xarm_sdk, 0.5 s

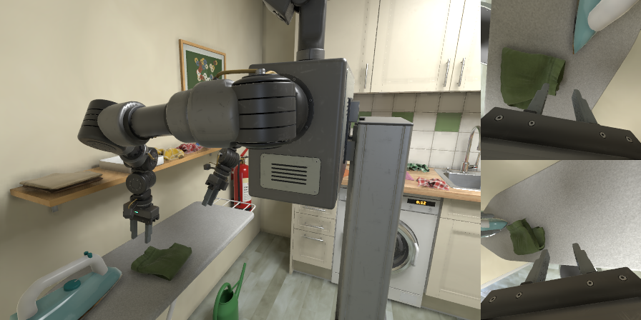R 482 -197 1032, 29 37 -88, 11 -93 -35, 45. L 580 78 993, 12 2 -99, 98 13 12, 45. Base. Camera -75 643 1451, 42 -88 -23, -90 -43 -1
right.set_servo_cartesian([482.4, -197.4, 1031.9, -158.2, -18.1, -0.4])
right.set_gripper_position(351)
left.set_servo_cartesian([580.0, 77.8, 993.3, 172.9, 0.0, 97.6])
left.set_gripper_position(347)
base.move(0.0, 0.0, 0.0)

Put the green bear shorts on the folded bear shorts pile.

right.set_servo_cartesian([482.4, -197.8, 1031.8, -158.2, -18.1, -0.4])
left.set_servo_cartesian([532.4, 62.0, 1009.6, 173.7, -0.2, 95.6])
left.set_gripper_position(425)
base.move(0.1, 0.0, 0.0)
